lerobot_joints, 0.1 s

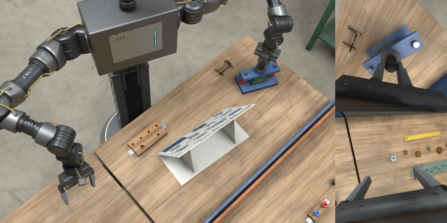R joints 107 53 -116 112 -67 -19 -57, 559 -391 272, 40 -11 -91, 35 -90 26, 110. L joints 81 105 -105 116 -68 -8 50, 211 610 158, 0 0 -100, 75 66 0, 29. Torso joints 908. Base. Camera 1067 -245 1679, -45 18 -88, 36 93 1
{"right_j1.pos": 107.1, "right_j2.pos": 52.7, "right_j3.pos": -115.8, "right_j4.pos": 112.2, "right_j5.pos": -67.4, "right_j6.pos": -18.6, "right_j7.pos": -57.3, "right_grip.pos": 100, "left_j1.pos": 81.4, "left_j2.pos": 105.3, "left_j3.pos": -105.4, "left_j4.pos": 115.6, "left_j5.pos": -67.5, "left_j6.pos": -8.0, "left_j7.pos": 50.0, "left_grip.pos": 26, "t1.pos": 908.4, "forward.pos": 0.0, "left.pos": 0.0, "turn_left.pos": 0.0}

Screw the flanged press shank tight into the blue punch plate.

{"right_j1.pos": 107.3, "right_j2.pos": 52.8, "right_j3.pos": -115.7, "right_j4.pos": 112.2, "right_j5.pos": -67.6, "right_j6.pos": -18.3, "right_j7.pos": -57.3, "right_grip.pos": 100, "left_j1.pos": 79.5, "left_j2.pos": 105.2, "left_j3.pos": -103.8, "left_j4.pos": 115.9, "left_j5.pos": -67.2, "left_j6.pos": -7.9, "left_j7.pos": 21.9, "left_grip.pos": 0, "t1.pos": 906.5, "forward.pos": -0.1, "left.pos": 0.0, "turn_left.pos": 0.0}
